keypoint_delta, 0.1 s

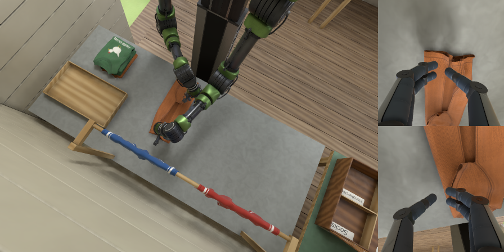R 78 1077 430, 1 100 0, -77 1 64, 17, tips 0 -17 145, 12 17 146, -12 17 146. L -92 1078 218, -2 100 1, -88 -2 48, 14, tips 0 16 146, 12 -14 147, -12 -15 147. Base. Camera 1157, 5 97 24, 100 -5 0

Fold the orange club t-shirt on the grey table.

R441491509500500502512501489t500504500i500496500m500497500 L516498494493498504479501511t500497500i500503500m500503500 B500500500
